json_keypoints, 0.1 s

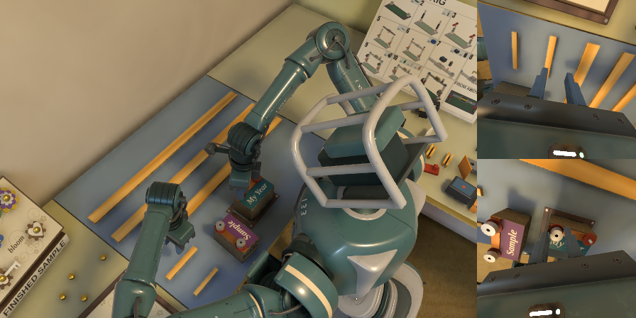R 318 16 90, 1 0 -100, 48 -88 0, 28. L 352 240 85, 0 0 -100, 100 0 0, 32. Base. Camera -52 549 1055, 36 -50 -79, -79 -61 3
{"right": {"points": [317.3, 15.8, 210.3, 306.3, 36.7, 90.2, 329.6, -5.7, 90.4]}, "left": {"points": [351.5, 240.1, 205.2, 377.9, 240.1, 85.3, 326.0, 239.9, 85.1]}, "base": [0.0, 0.0, 0.000]}

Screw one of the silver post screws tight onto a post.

{"right": {"points": [318.4, 15.7, 210.3, 297.5, 28.4, 90.3, 338.5, 2.7, 90.2]}, "left": {"points": [351.6, 240.1, 205.2, 377.9, 240.0, 85.3, 326.0, 239.9, 85.1]}, "base": [-0.1, 0.0, 0.000]}
